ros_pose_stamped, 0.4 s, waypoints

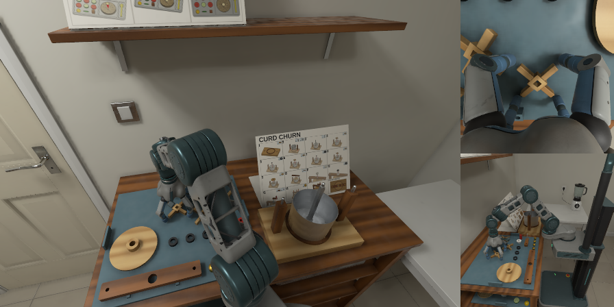R 579 236 29, 0 0 -100, 70 71 0, 110, tips 0 -64 157, 64 0 157, 0 65 158, -64 0 157. Base. Head -13 38. Camera 24 144 709, 77 -18 -62, -23 -97 0
pose: {position: {x: 0.5786, y: 0.2361, z: 0.0292}, orientation: {x: 0.378, y: 0.926, z: 0.000, w: 0.000}}
gripper: {position: 0.1100}
thumb: {thumb_x: 0.0000, thumb_y: -0.0644, thumb_z: 0.1574}
index: {index_x: 0.0644, index_y: 0.0000, index_z: 0.1574}
middle: {middle_x: 0.0000, middle_y: 0.0646, middle_z: 0.1577}
ring: {ring_x: -0.0645, ring_y: 0.0000, ring_z: 0.1574}
base: {forward: 0.0000, left: 0.0000, turn_left: 0.000}
head: {pan: -0.229, tilt: 0.664}

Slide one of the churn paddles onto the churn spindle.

pose: {position: {x: 0.5783, y: 0.2363, z: 0.0294}, orientation: {x: 0.378, y: 0.926, z: 0.000, w: 0.001}}
gripper: {position: 0.0981}
thumb: {thumb_x: 0.0000, thumb_y: -0.0570, thumb_z: 0.1574}
index: {index_x: 0.0575, index_y: 0.0000, index_z: 0.1574}
middle: {middle_x: 0.0000, middle_y: 0.0586, middle_z: 0.1577}
ring: {ring_x: -0.0575, ring_y: 0.0000, ring_z: 0.1574}
head: {pan: -0.226, tilt: 0.663}
